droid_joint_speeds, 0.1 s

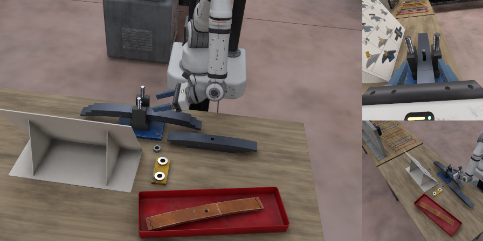R joints -12 29 135 -71 71 -16, 417 -128 129, -1 -92 -40, -100 1 -1, 66. Torso joints 480. Base. Camera 1531 17 1059, -74 -4 -67, -10 99 6

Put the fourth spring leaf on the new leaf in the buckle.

[-0.50, 0.23, -0.37, 0.49, 0.20, -0.06, 0.39, 0.000, 0.000, 0.000, 0.00]
